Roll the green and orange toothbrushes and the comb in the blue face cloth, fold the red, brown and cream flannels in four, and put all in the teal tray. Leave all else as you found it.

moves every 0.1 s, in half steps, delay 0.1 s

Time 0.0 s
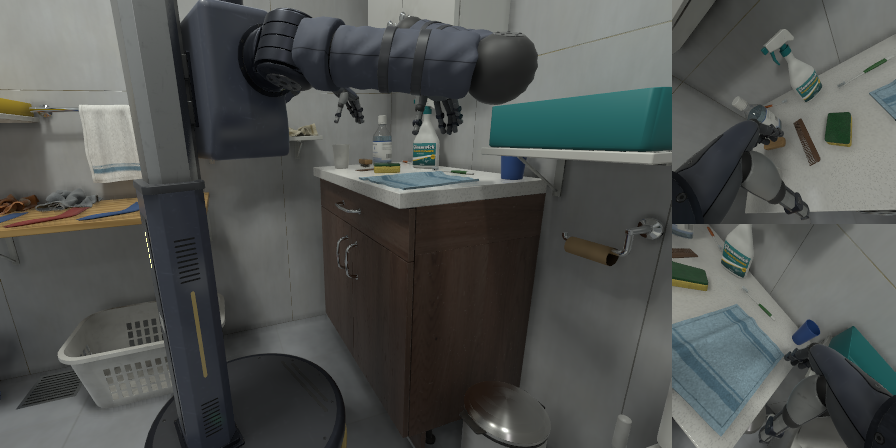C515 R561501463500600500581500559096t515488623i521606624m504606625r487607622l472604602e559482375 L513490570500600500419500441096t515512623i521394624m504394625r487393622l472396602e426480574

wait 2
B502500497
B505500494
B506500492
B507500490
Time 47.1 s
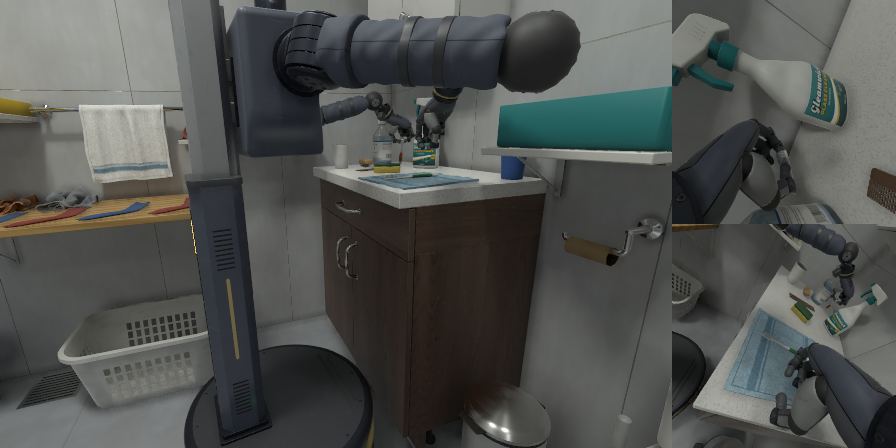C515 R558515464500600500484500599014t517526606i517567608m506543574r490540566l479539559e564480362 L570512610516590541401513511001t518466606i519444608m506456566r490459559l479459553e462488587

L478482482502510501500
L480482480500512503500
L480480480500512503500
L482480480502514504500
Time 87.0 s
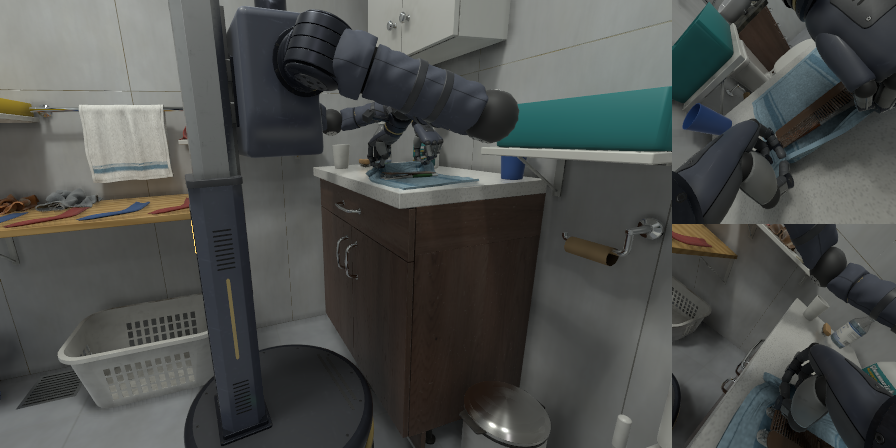C515 R532530509494599515463484592000t518541604i519555607m506545563r490543556l478542551e572497405 L571528524494599516463483591000t518462607i519445606m507455563r490457556l478458551e498490569

R506490485514500505500i501494497 L506486477515500506500
R504490484513500507500 L506486477515500506500
R506492482513500507500t501506498 L506490477515500506500
R506494482514500505500 L505496476515500506500
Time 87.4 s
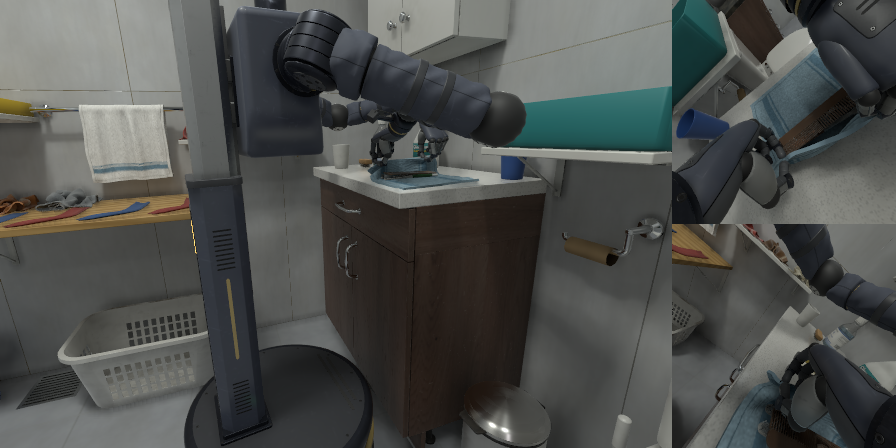C515 R533527505490596525464473589000t518541605i519555607m506545563r490543556l478542551e570499397 L573525519489595528465470589000t518462607i519445606m507455563r490457556l478458551e505486565

R507498483514500505500 L506498475515500506500
R506500482515500506500 L506502475515500506500
R506500482515500506500 L508504476515500506500
R507502483515500506500 L506508477515500506500
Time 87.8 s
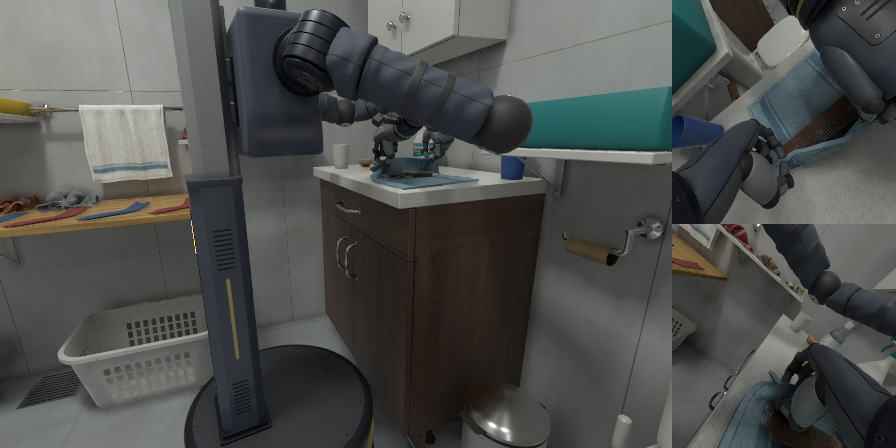C515 R534527502486593535465463586000t518541605i519555607m506545563r490543556l478542551e568502388 L574525515485591538466459585000t518462607i519445606m507455563r490457556l478458551e511483558

R507506483514500508500 L506510477514500505500
R504508484513500507500 L505512479512500504500
R505508486512500504500 L506512482512500504500
R505508489510500503500i501493496 L504512484509500504500
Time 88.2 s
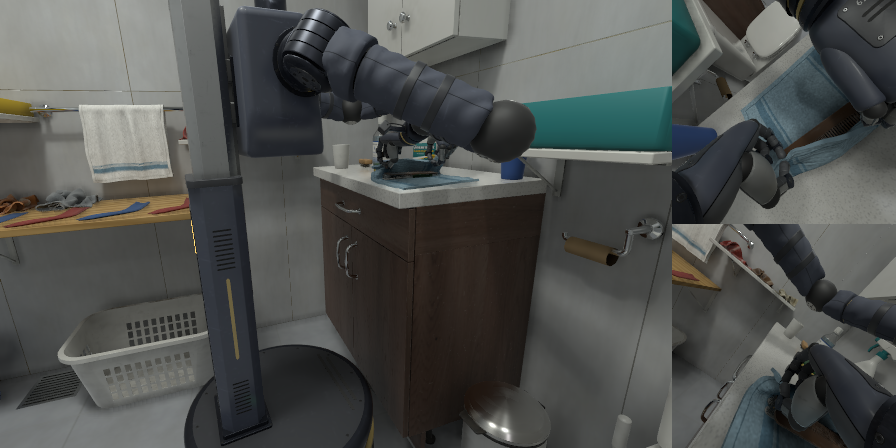C515 R535528499482587545467451581000t518541605i519555607m506545563r490543556l478542551e564505380 L575528510481586548468448579000t518462607i519445606m507455563r490457556l478458551e516482552

R503506492 L504508488506502502500
R501504496503500502500 L502506494
L500502500502500501500
Rt501506497
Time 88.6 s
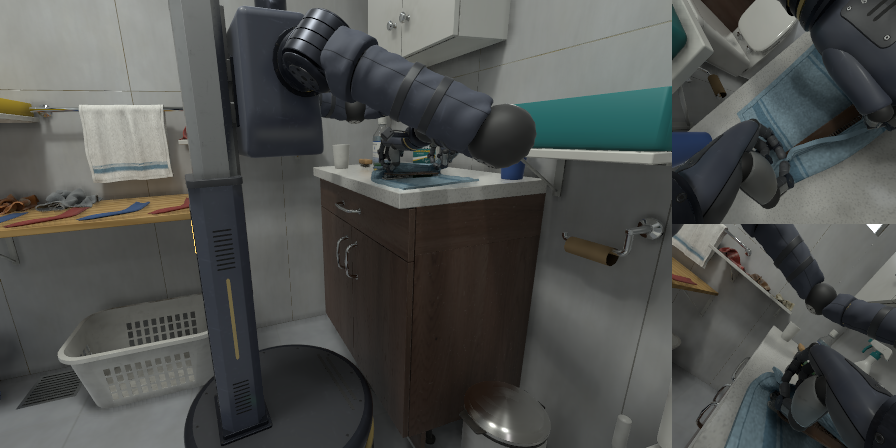C515 R536529498480586548468448579000t518541605i519555607m506545563r490543556l478542551e563506378 L576529508480584551469446578000t518462607i519446606m507455563r490457556l478458551e518482549

hold
L500500497
hold
L500502500
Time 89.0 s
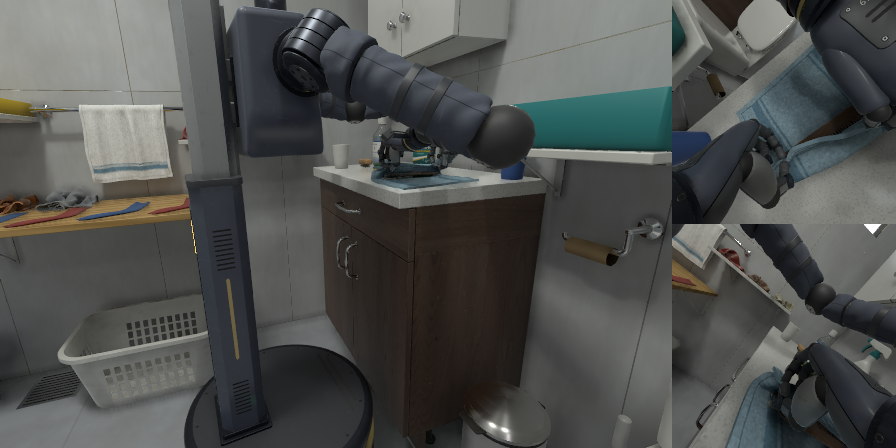C515 R536529498480586548468448579000t518541605i519555607m506545563r490543556l478542551e563506378 L576529508480584551469445578000t518462607i519446606m507455563r490457556l478458551e518482549

R500500497 L500504500
R501504496 L501506498503500500500
R501506496503500500500 L502506494e504496495
R501506496 L502508494504500501500e506494492
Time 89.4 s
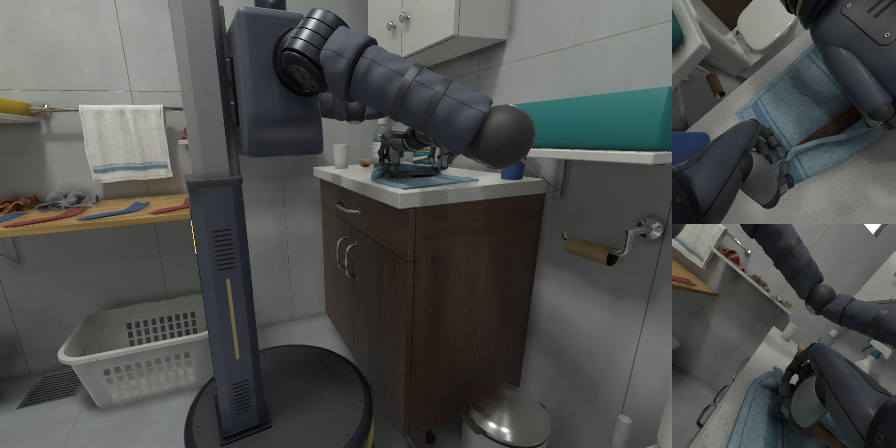C515 R536529497480585549468448579000t518541605i519555607m506545563r490543556l478542551e562506377 L576530508480583552469444577000t518462607i519446606m507455563r490457556l478458551e518482548

R501506496502500501500 L502510494
R501506496502500501500 L502510494503498502500
R501506496 L501510496
R501504498503500500500 L500506497503500500500
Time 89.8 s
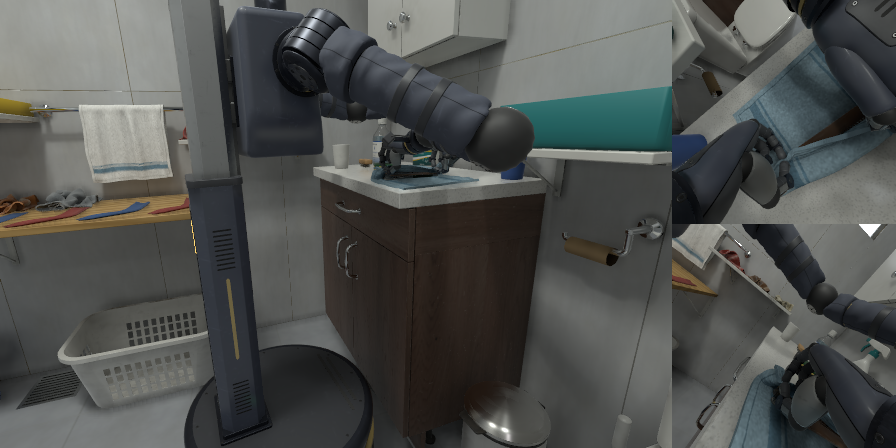C515 R536531496480585549468447578000t518541605i519555607m506545563r490543556l478542551e561507375 L577532507478582554470442576000t518463607i519446606m507455563r490457556l478458551e519482546

R501502498 L501504498
hold
Rt501504499i501495498
hold
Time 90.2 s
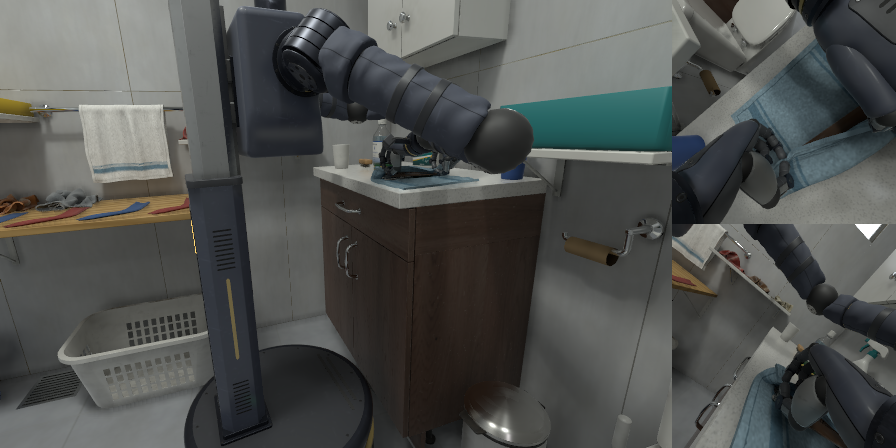C515 R537531496480584550468446578000t518541605i519555608m506545563r490543556l478542551e560507375 L577533506479581554469442575000t518463607i519446606m507455563r490457556l478458551e519482546

hold
Ri501495497
Rt500501499i500498498m500500502r500499502l500499501
Rt500495500i500503499m500499507r500499503l501497503
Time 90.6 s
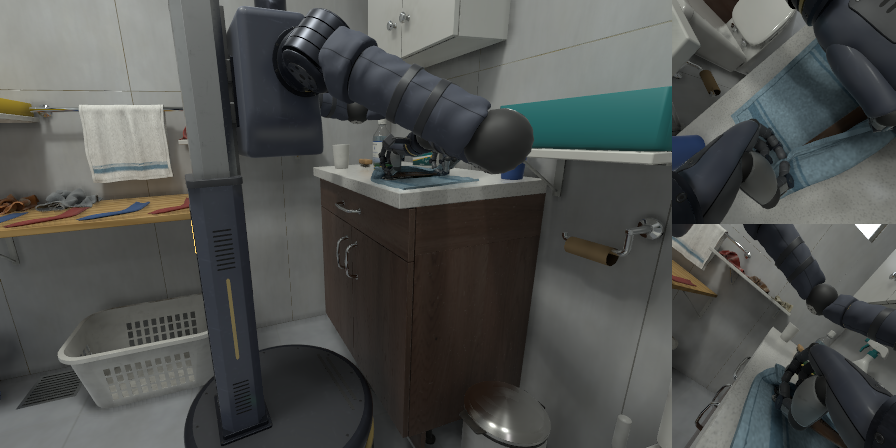C515 R536531496480584550468446578000t518541606i519555608m506545563r490543556l478542551e560507375 L577533506479581554469442575000t518463607i519446606m507455563r490457556l478458551e519482546

Rt500491501i499507500r500498508l501498507
Rt500491501i499507500r500499505
Rt500493501m500500502l500500504
Rt500497500m500500502r500500502l500500502
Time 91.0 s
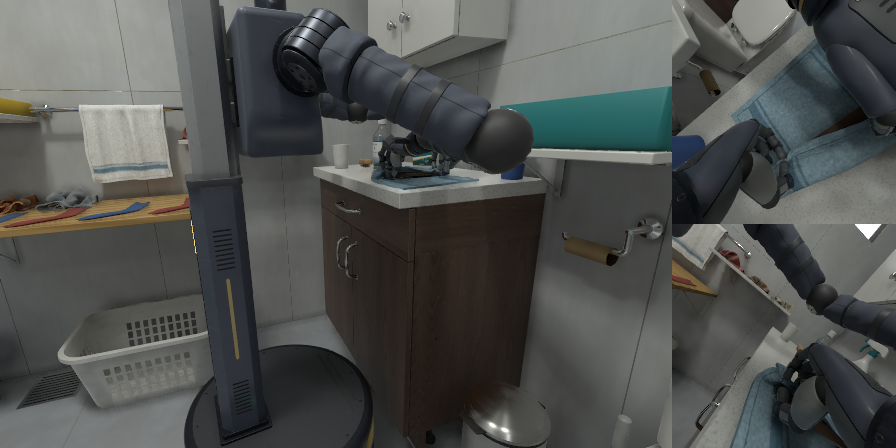C515 R536531496480584550468446578006t518532606i518563608m506544570r490541563l479539558e560507375 L577533506479581554469442575000t518463607i519446606m507455563r490457556l478458551e519482546

Rm500500502
Rm500500502r500500502l500500501
Rm500500502r500500502
Rm500500502
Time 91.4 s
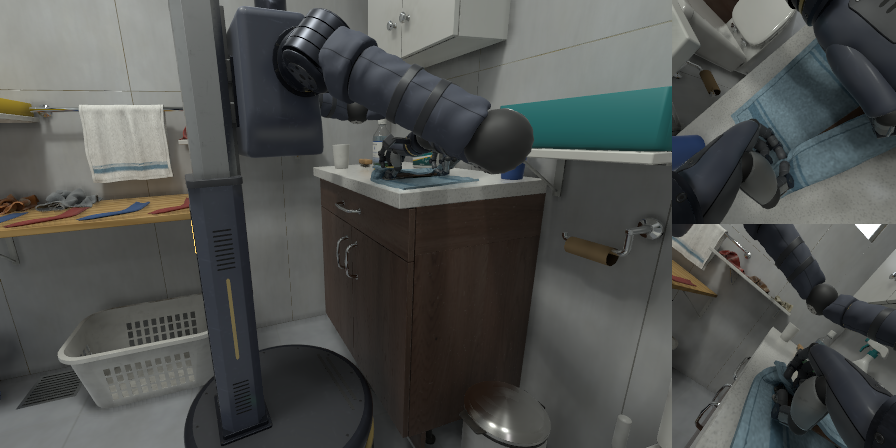C515 R537531496480584550468446578008t518531606i518563608m506543572r490541565l478539559e560507375 L577533506479581554469442575000t518463607i519446606m507455563r490457556l478458551e519482546

Rt500501500i500499500m500500502
hold
hold
hold
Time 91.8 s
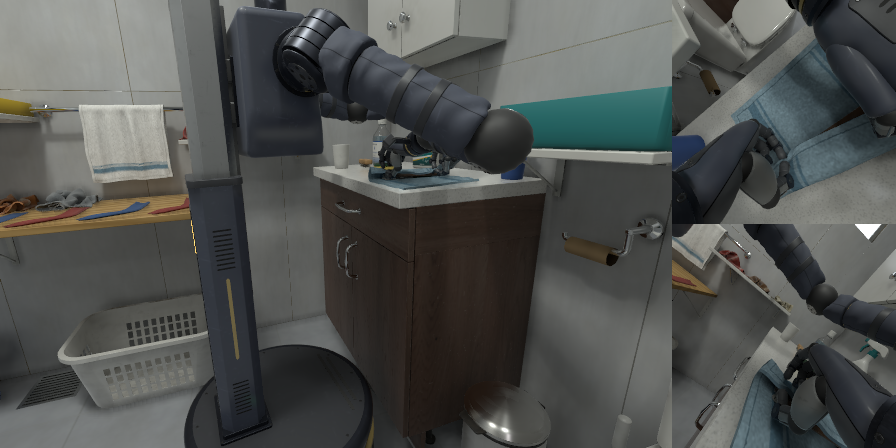C515 R536531496480584550468446578007t518531606i518563608m506543574r490541566l478539559e560507375 L577533506479581554469442575000t518463607i519446606m507455563r490457556l478458551e519482546

hold
hold
R501496498
R501494496
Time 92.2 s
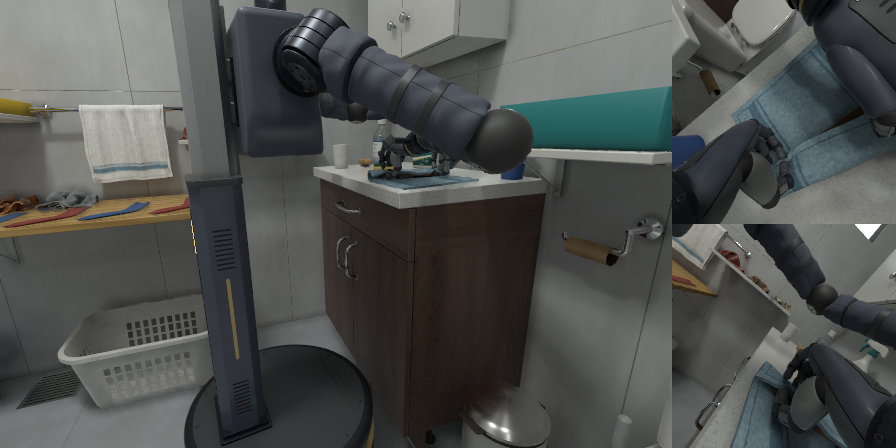C515 R537531496480584550468446578006t518532606i518563608m506543574r490541566l478539559e560507375 L577533506479581554469442575000t518463607i519446606m507455563r490457556l478458551e519482546

R503488490
R505482486t500495500i500504500
R506480482498500499500i499505500
R506480477e502476480
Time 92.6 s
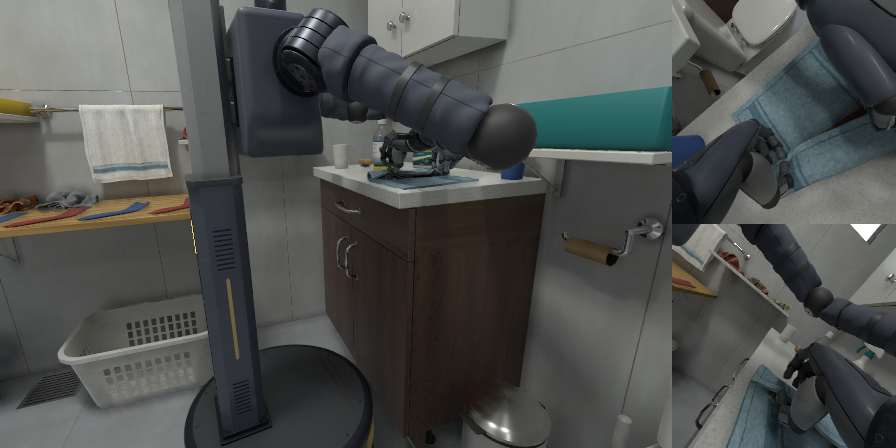C515 R538527492481584550468446578013t518527606i517567608m506543574r490541566l478539559e560505372 L577533506479581554469442575000t518463607i519446606m507455563r490457556l478458551e519482546

R510482475494500498500
R510486475491500499500
R510490473490500497500
R511492471490500497500
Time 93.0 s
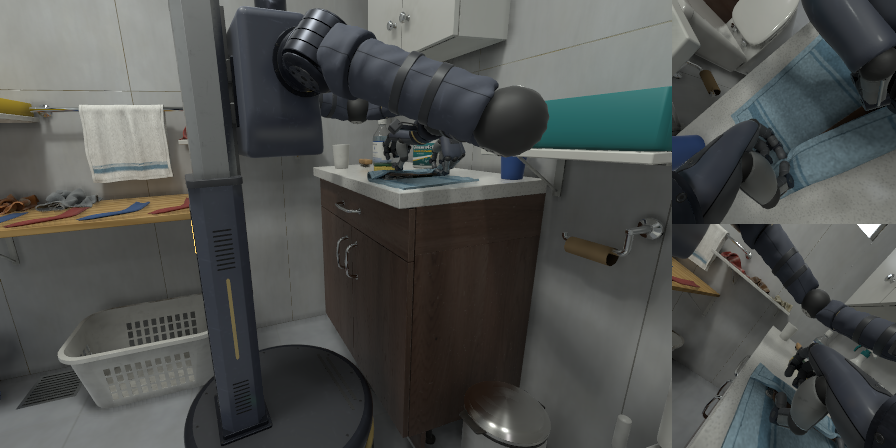C515 R540524486482588544468452582014t518527606i517568608m506543574r490541566l478539559e561499368 L577533506479581554469442575000t518463607i519446606m507455563r490457556l478458551e519482546

R511490471491500496500
R510490473489500495500
R511492474488500496500
R513492472488500496500
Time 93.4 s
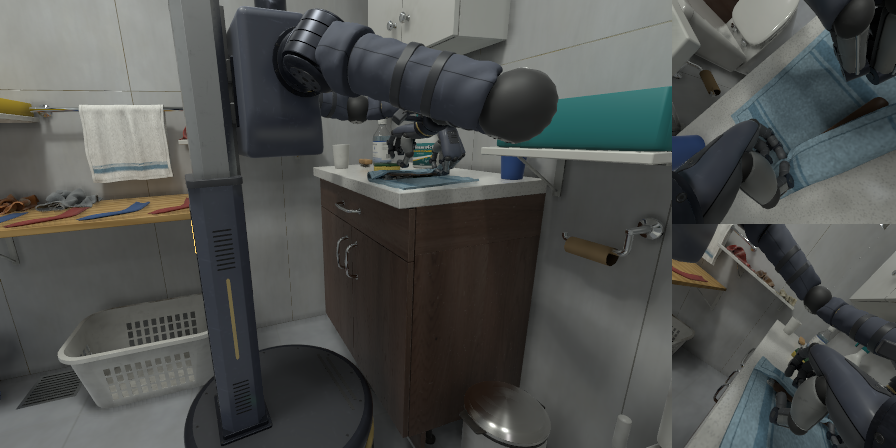C515 R543522480485592537466460585014t518527606i517568608m506543574r490541566l478539559e561494364 L577533506479581554469442575000t518463607i519446606m507455563r490457556l478458551e519482546

R509492474491500496500
R508492479492500497500
R506496485494500498500
R504498491496500499500
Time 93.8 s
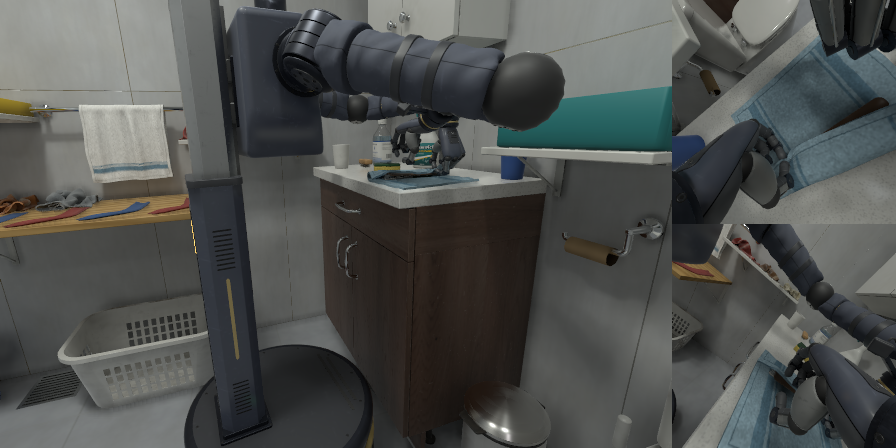C515 R545521475487594533466465587014t518527606i517568608m506543574r490541566l478539559e560491361 L577533506479581554469442575000t518463607i519446606m507455563r490457556l478458551e519482546

hold
hold
hold
R500498500 Lt501492496i501504499m500500501r500500501l500500501
Lt500498497i500499500m500501505r500501502l501502502
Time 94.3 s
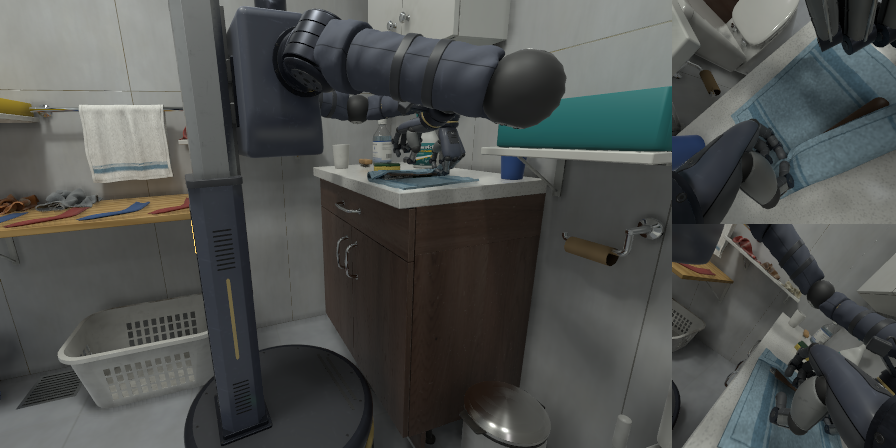C515 R545521475487594532466466587014t518527606i517568608m506543574r490541566l478539559e560491361 L577533506479581554469442575000t518463607i519446606m507455563r490457556l478458551e519482546

Lt500504499i499494501m500499507r500501505l501501505
Lt500506500i499492502m500501509r500502505l500502504
Lt500507501i499493502m499501507l500501503
Lt500504501i499497501r500500502l500500502
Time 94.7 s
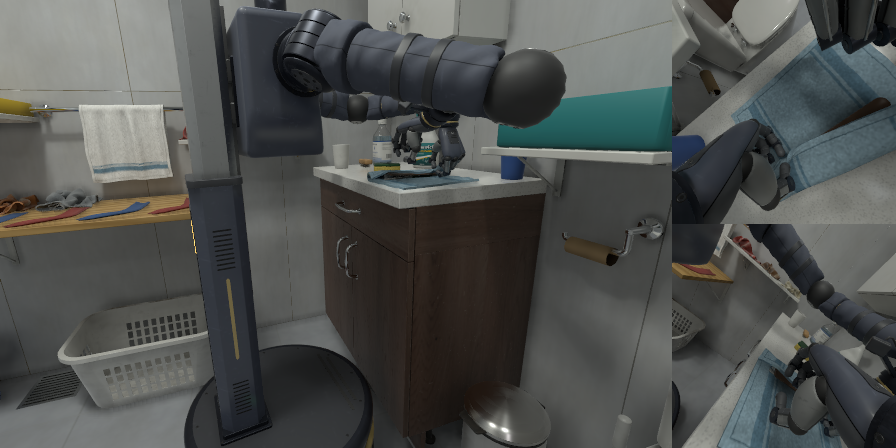C515 R545521475487594532466466587014t518527606i517568608m506543574r490541566l478539559e560491361 L577533506479581554469442575005t518468607i518438608m506456572r490459561l478460556e519482546

Lt500501500m500500502r500500502l501500502
Lr500500502
Lr500500502l500500502
Lr500500502
Ll500500501
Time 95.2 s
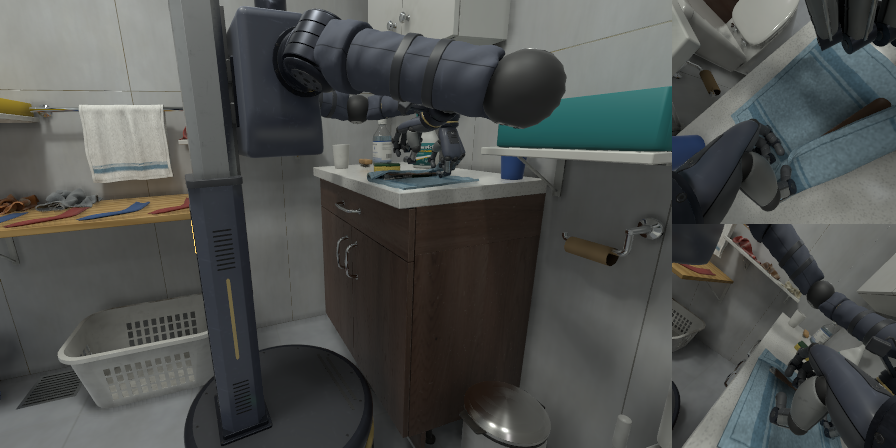C515 R545521475487594532466466587014t518527606i517568608m506543574r490541566l478539559e560491361 L577533506479581554469442575007t518469607i518437608m507456574r490459565l478460559e519482546

L498498499r500501501
L500494497r500501501l501501501
L501488496
L503482492
L504478491497500500500t499505500i499495500
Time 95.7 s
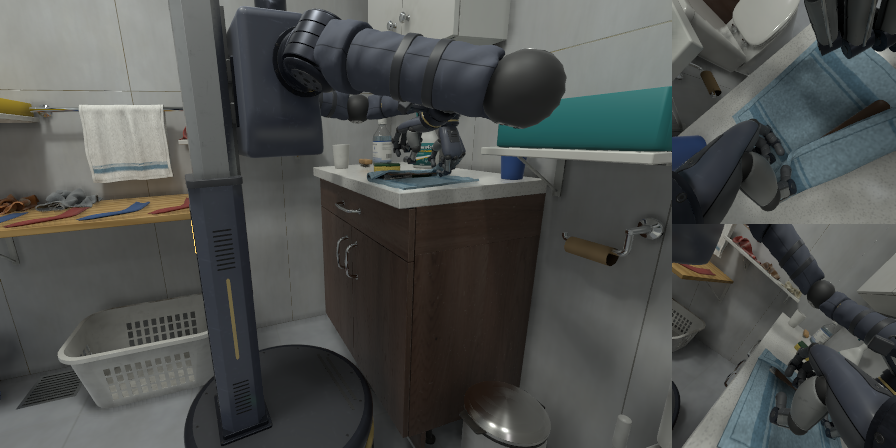C515 R545521475487594532466466587014t518527606i517568608m506543574r490541566l478539559e560491361 L577531505479581554469442575007t518469607i518437608m507456574r490460566l479461560e520481545

L505474486494500498500
L505474486489500495500
L507478487483500493500
L507482490479500492500
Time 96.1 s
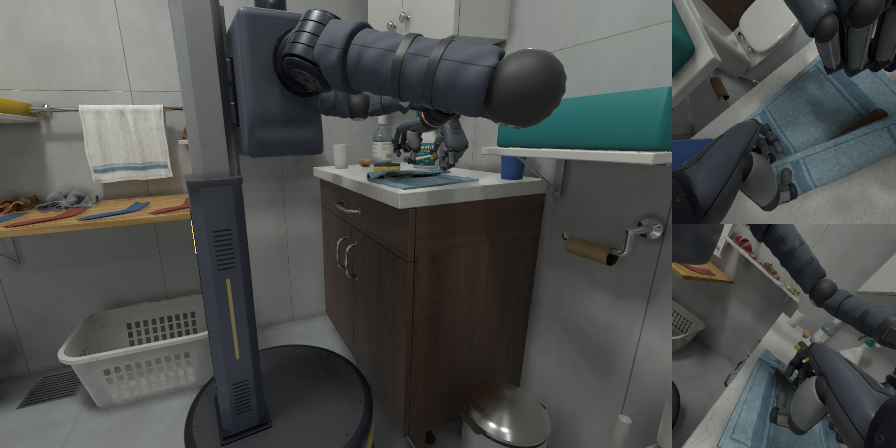C515 R545521475487594532466466587014t518527606i517568608m506543574r490541566l478539559e560491361 L578526503481585549468447579014t517473606i517432608m506456574r490460566l479461560e520480546

L506484492477498491500
L507484490474498491500
L507484490474500491500
L507484490475500490500
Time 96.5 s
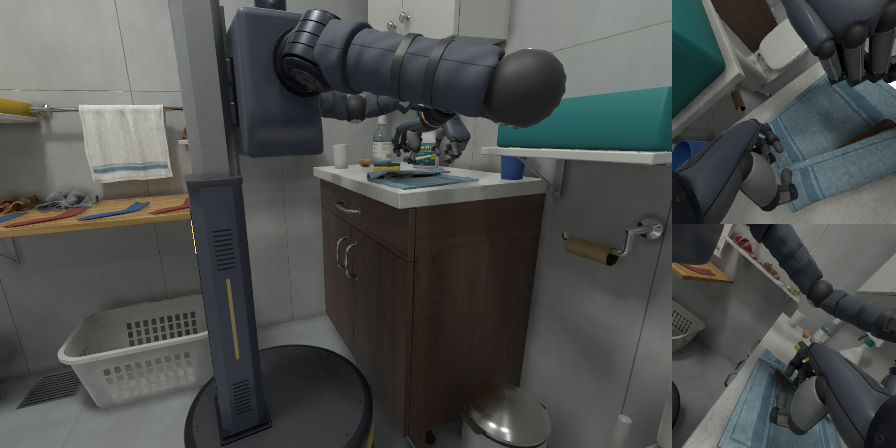C515 R545521475487594532466466587014t518527606i517568608m506543574r490541566l478539559e560491361 L580523500486594533464465586014t517474606i517432608m506456574r490460566l479461560e517483550

L507486490475498490500
L507488490477498491500
L506488492479500492500
L505490494485500494500
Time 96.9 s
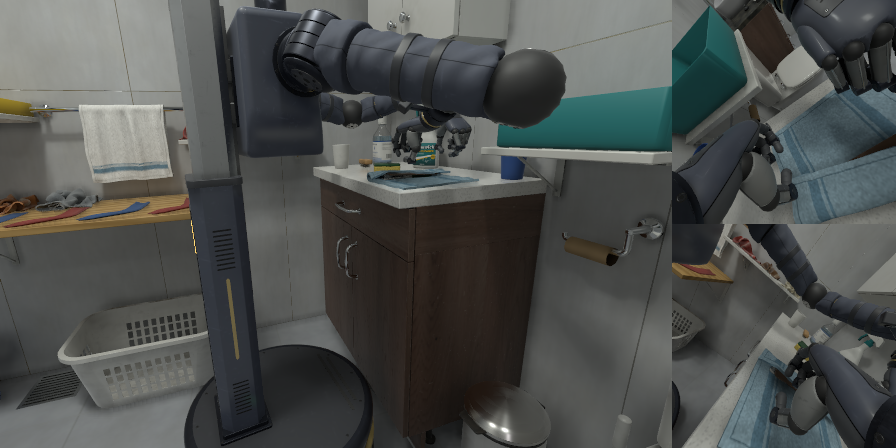C515 R545521475487594532466466587014t518527606i517568608m506543574r490541566l478539559e560491361 L582520497494599515462483591014t517474607i517432608m506456574r490460566l479461560e514487554

L502494497490500497500
L501496498494500498500e495498506
hold
hold
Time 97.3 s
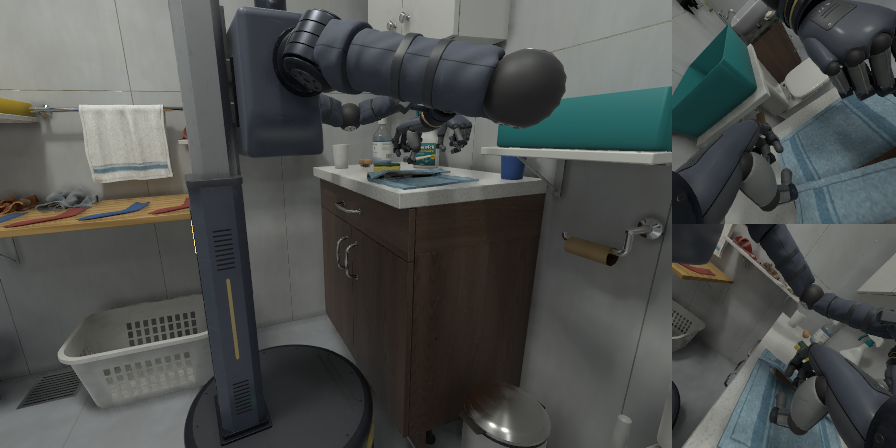C515 R545521475487594532466466587014t518527606i517568608m506543574r490541566l478539559e560491361 L583518496496600508462491592014t517474607i517432608m506456574r490460566l479461560e513487555

hold
R501502498498500499500 L502502494
R502504494497500498500 L503506490
R505508486494500498500 L507510480
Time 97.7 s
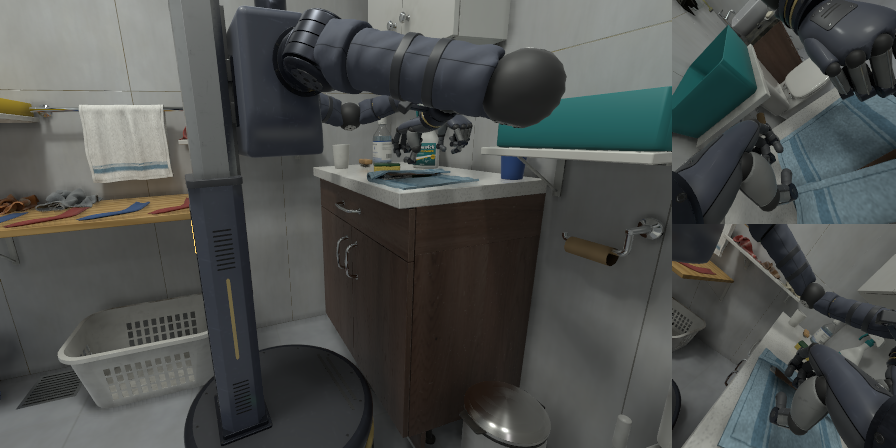C515 R545522474488595530465468588014t518527606i517568608m506543574r490541566l478539559e560490360 L583519494496600508461491592014t517474607i517432608m506456574r490460566l479461560e513488554

R508510479492498497500 L510514473
R510512475489498495500 L511520464
R511514474486498495500 L512524462
R511518474486498495500 L514524461
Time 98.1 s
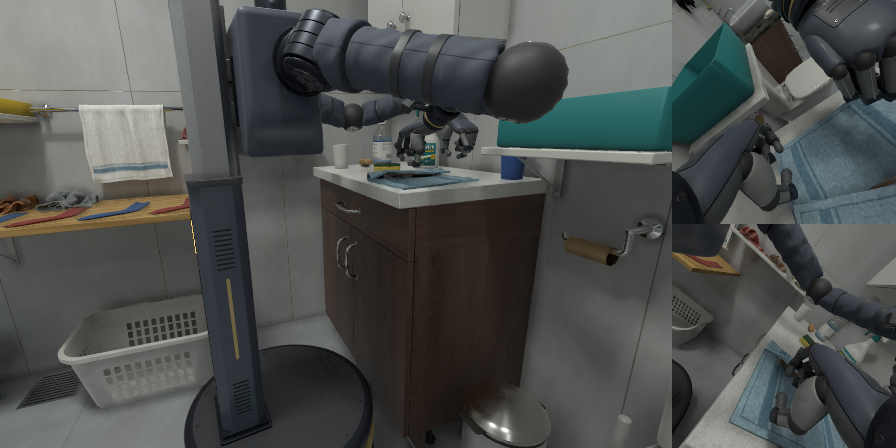C515 R547524469491597523463475590014t518527606i517568608m506543574r490541566l478539559e559489358 L585523488496600509462490592014t517474607i517432608m506456574r490460566l479461560e516489548

R510520475487498493500 L512524462501498498500
R509524477487498493500 L510526465
R508528479488498496500 L509530470
R507530483491500496500 L508532476500500500500
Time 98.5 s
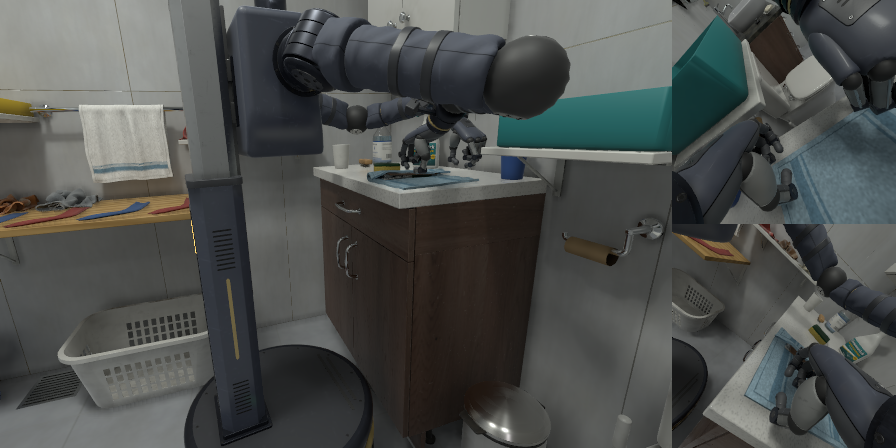C515 R550530463494599514461485591014t518527606i517568608m506543574r490541566l478539559e558488357 L588529480496600509461490591014t517474607i517432608m506456574r490460566l479461560e519492542

R507528487492500497500 L506530485
R503520492 L504522491
R502514497 L502514494
R501506498498500499500 L500506497
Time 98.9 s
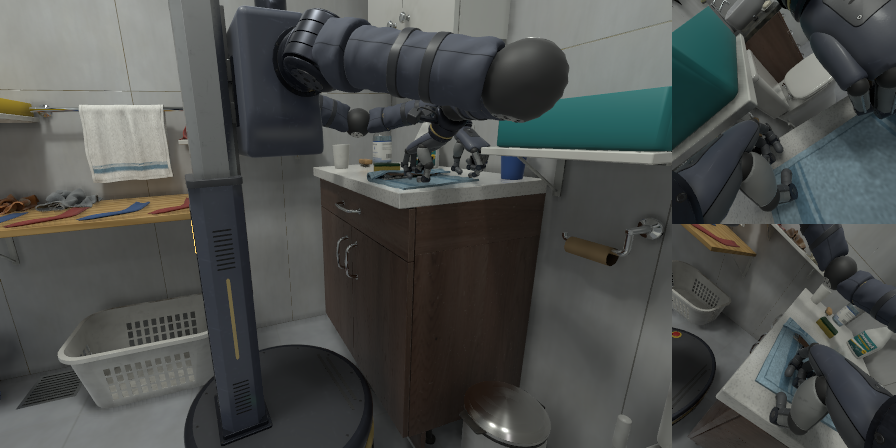C515 R551535461495599510461489591014t518527606i517568608m506543574r490541566l478539559e558489357 L589534477496599509461490591014t517474607i517432608m506456574r490460566l479461560e519494539

hold
hold
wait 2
R500502500 L500502500
R500504500 L500504500
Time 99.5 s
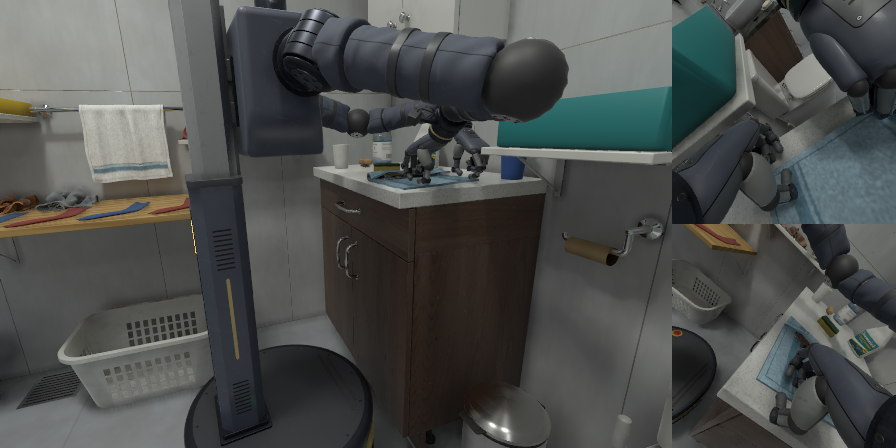C515 R551535461496599510461489591014t518527606i517568608m506543574r490541566l478539559e558489357 L589535477496600509461490591014t517474606i517432608m506456574r490460566l479461560e519494539

R500506500 L500506500
R500508500 L500508500
R500510500 L500510500502500501500
R500510500 L500510500
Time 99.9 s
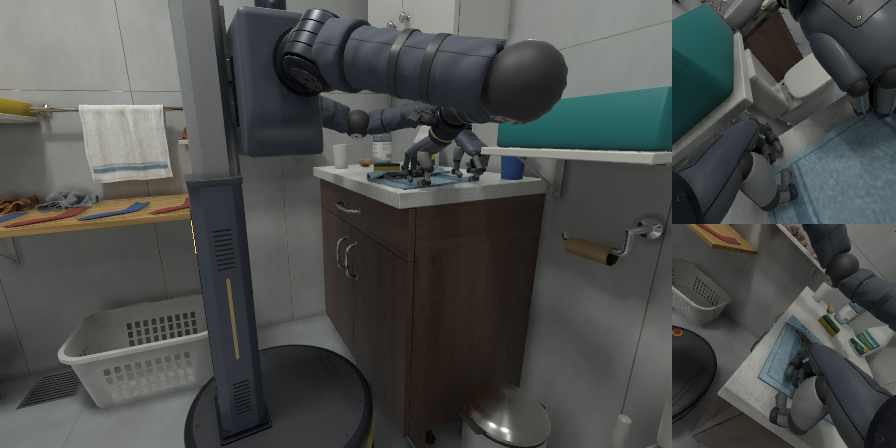C515 R551537461496599510461489591014t518527606i517568608m506543574r490541566l478539559e558490357 L589537477496599510461489591014t517474607i517432608m506456574r490460566l479461560e519495539

R498508499 L500508500
R498506499 L498506499
hold
R500502500 L499502502
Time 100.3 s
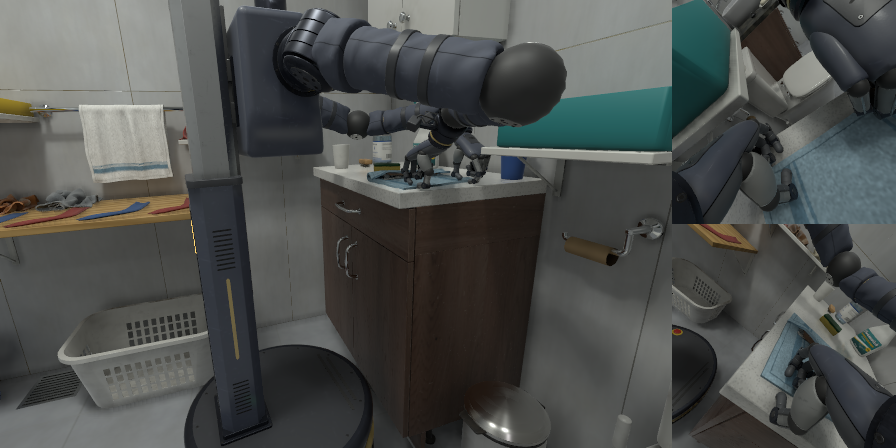C515 R551538461496599510461489591014t518527606i517568608m506543574r490541566l478539559e557490357 L589538477496599510461489591014t517474606i517432608m506456574r490460566l479461560e519495539

hold
L500500500
hold
hold
Li500500499
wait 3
R499500502 L500500500i500500501
R499502502 L500502500
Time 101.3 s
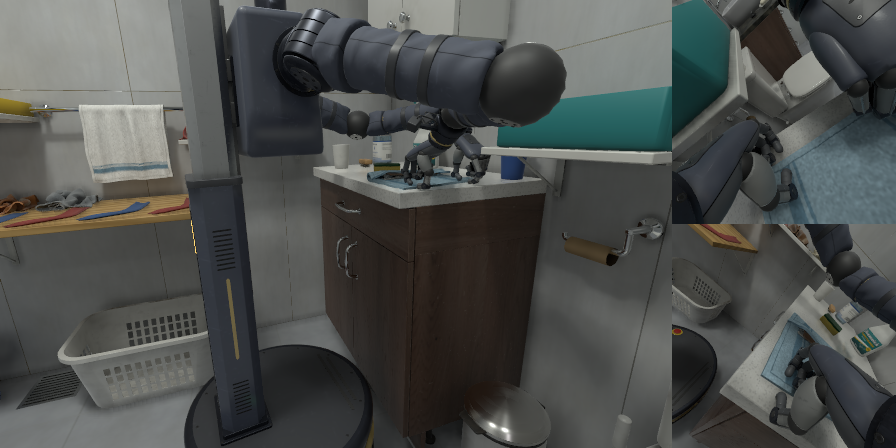C515 R551538461496599510461489591014t518527606i517568608m506543574r490541566l478539559e557490357 L589538477496599510461489591014t517474606i517432608m506456574r490460566l479461560e519495539

R500504500
R500504500
R500504500 L499504502
Rt499502500i500498500 Lt500498500i500502500
R499504502t500502500i501497499 Lt500497499i500503499m500500499l500500499
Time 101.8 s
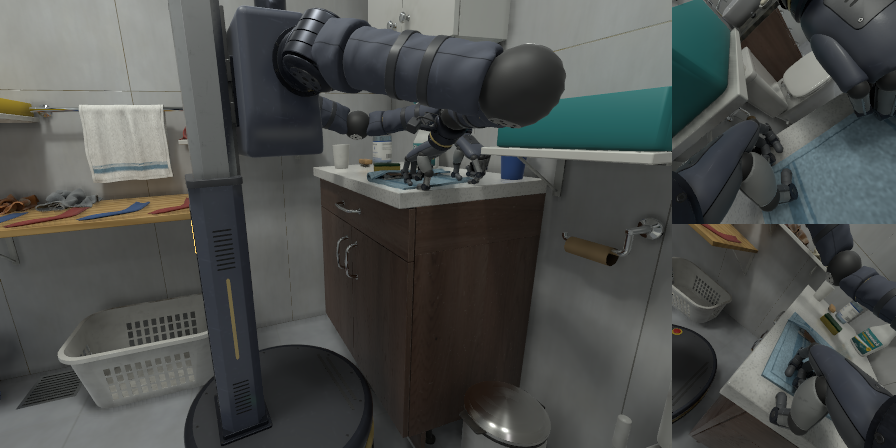C515 R551539461496599510461489591013t517527606i517567608m506543574r490541566l478539559e557490357 L589538477496599510461490591013t517473606i517433608m506456574r490460566l479461560e519496539

R498504503t500505499i501495498m500500497r500500497l501500498 L499504504t501495498i501505498m500500497r500500497l500500498
R496502505t501507498i501493497 L498502506t501493498i501507498l501500497
R498502506t500505499i500496499m500500497l501500497 L498502506t501495499i501504499m500500497r500500497
R499502504t500504499i500496499m500500497r499500497 L498500506t501495499i501504499m500500497r500500497l501499497
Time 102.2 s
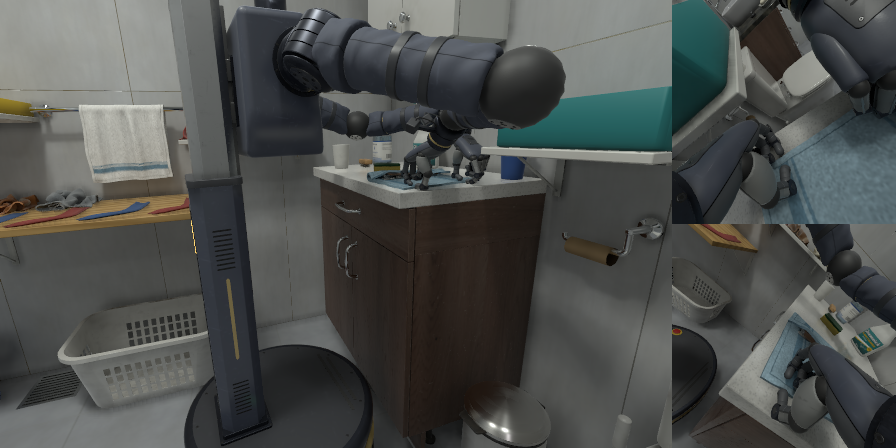C515 R551539462496599510461490591004t518533604i518561605m506543571r491541563l479539557e558491358 L589539478496599510461489591004t518467605i518439606m507456571r490460563l479461557e519496539

R498500503t500504499i500496499m500500497l500500498 L496500505t501496499i501504499m500500497r500500497
R496502505t501505499i501496499m500500497r500500497l500500498 L498502503t500496499i500504499m500500497r500500497l500500498
R498502506t501505499i501496499m500500497r500500497l500500498 L499500504t500496499i500504499m500500497r500500497l500500498
R499502504t501504499i501496500m500500497l500501498 L498500506t500496499i500504500m500500497l500500498
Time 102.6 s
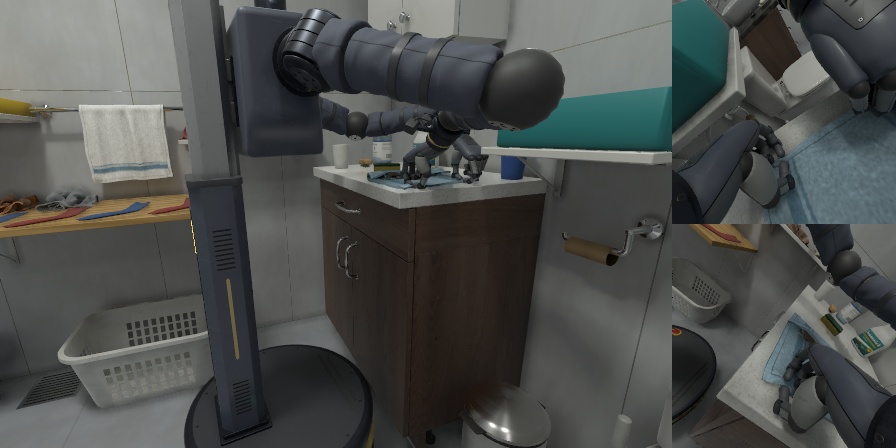C515 R550539463496599510461489591000t518538604i519557604m507543567r490540559l479539554e558491359 L588539479496599510461489591000t518462604i519443604m507456567r490460559l479460554e518496540

R498504503t500504499m500500497r500501497l500501498 L498502506t500496499m500500497r500499497l500499498
Rt500503499i500497500l500501498 Lt500496499i500504500m500500497l500499498
Rt501504499i500497500m500501498r500501498l500501498 Lt500496499m500499498
Rt501504499i500496500r500501499 Lt500495498i501505499m500499498r500499499l500499499
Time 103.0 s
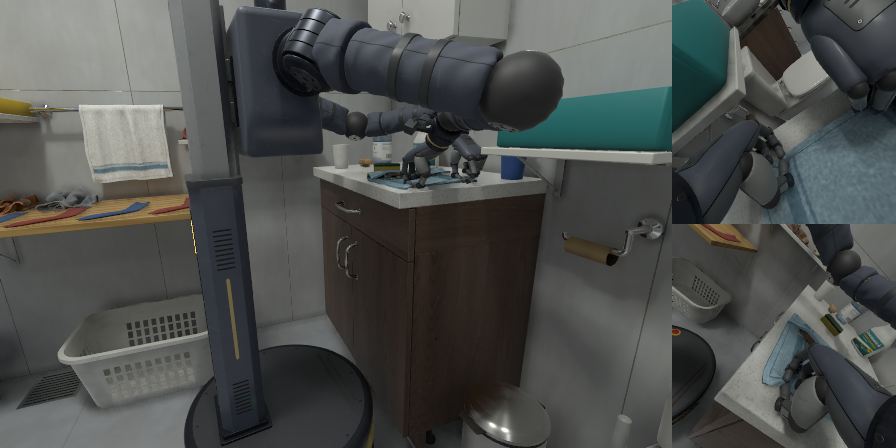C515 R550539463496599510461489591000t517539604i519555605m507544564r490541557l478541552e558492359 L588539480496599510461489591000t518461605i519444606m507456563r490459557l478459552e518496541

Rm500501499l500501499
Rt501505498m500501499r499501499 Lr499498499
R500504500t501505498i501496499r499501499 Lt500494498
hold
hold
Rt501505498i500495499 L500506500i501505498
hold
Rt501506498
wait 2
R500502500498500499500i501495498 L499502502
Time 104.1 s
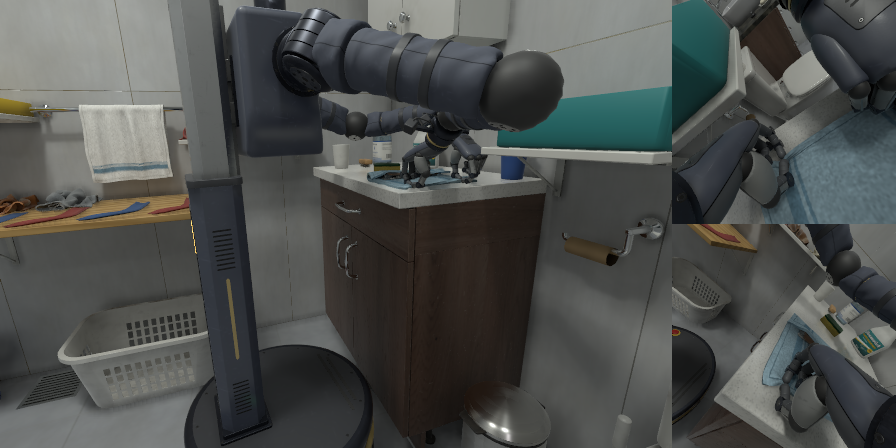C515 R550539463496599510461489591000t517540605i519554606m507545562r490543556l478542551e558492359 L588539480496599510461489591000t519461605i520444606m507455562r490457556l478459551e518496541

R499496502 L500496503498500499500
R499486504496502499500 L499486504496502499500i500506498
R497474508494502498500t501507497 L498476506494504498500t500494497
R495464511492502497500i501494498 L496468509494504498500
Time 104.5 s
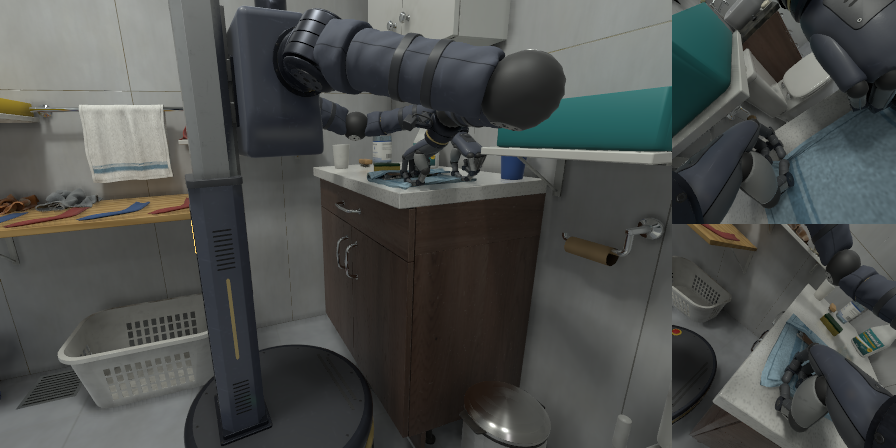C515 R550536464497600507462492592000t517540605i519554607m507545562r490543556l478542551e560491361 L588536480497600507462492592000t518461606i519445607m507455562r490457556l478459551e517496542

R494460515492502497500 L495464514492502497500
R494460518494502498500i501494497 L494462515492500497500t500493496
R493462520494500498500t501508496i501493496 L496462516494500498500i501506497
R493464520492500497500 L494464518494500498500
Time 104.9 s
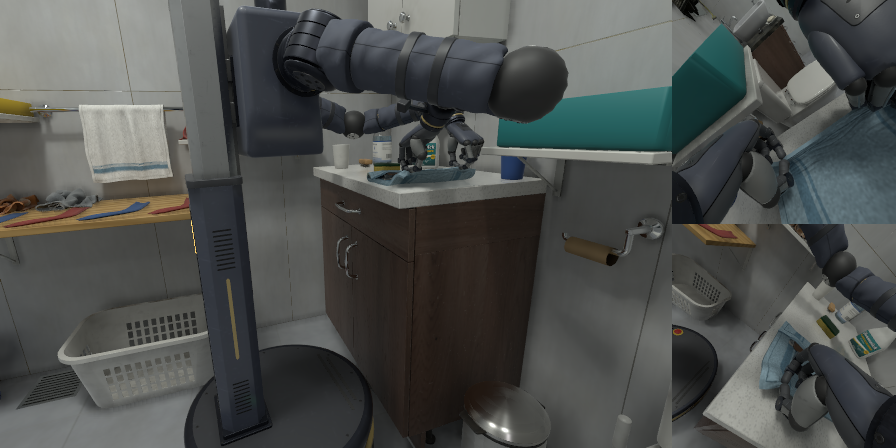C515 R548526468499600501462499593000t517540606i519554607m507545562r490543556l478542551e564488367 L587527484499600502463498593000t518461606i519445607m507455562r490457556l478459551e516494546

R492464521492500497500 L493466520492500497500
R491466526492500497500 L491470523492500497500
R489468529492500497500t502508496 L491472526494500498500
R488470531494500498500 L491472526494500498500
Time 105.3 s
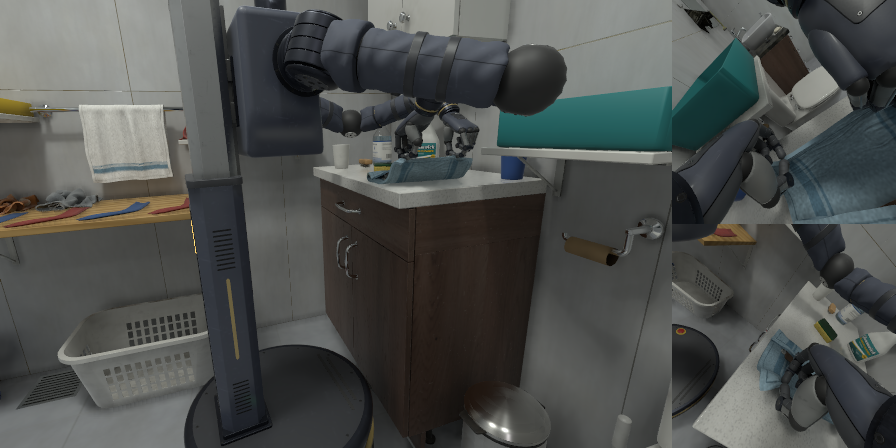C515 R546519474502600495463505593000t517540606i519554607m507545562r490543556l478542551e570486377 L585520489501600496463504593000t518461606i519445607m507455562r490457556l478459551e513494551

R489470529494500498500 L491472526494500498500
R491472530495500496500 L492474529494500498500
R488474533494500495500 L491476530492500497500
R487478535492500497500 L488480533492500497500
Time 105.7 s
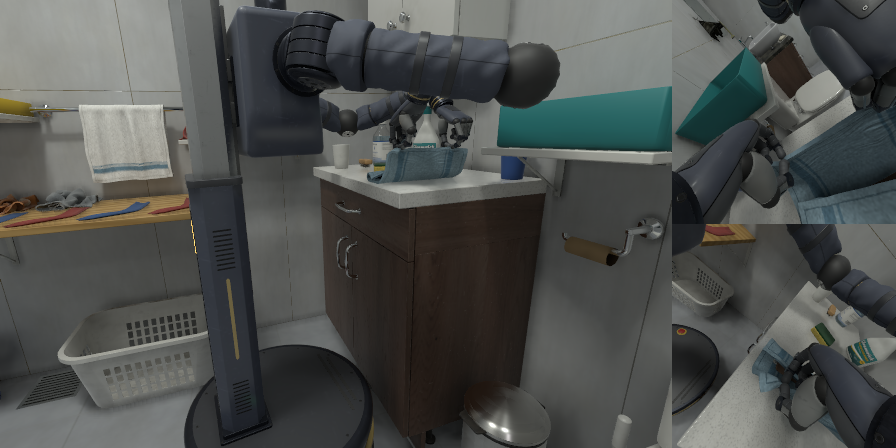C515 R544514480504600491463509592000t517540606i519554607m507545562r490543556l478542551e574482388 L583515494503600492463509592000t518461606i519445607m507455562r490457556l478459551e510493556

R488482538492500497500 L486484537492500497500
R486484539492500497500 L488486538492500497500
R485484538492500497500e510474559 L488488538491502499500e477500525
R485486538492500497500 L488488538491500499500
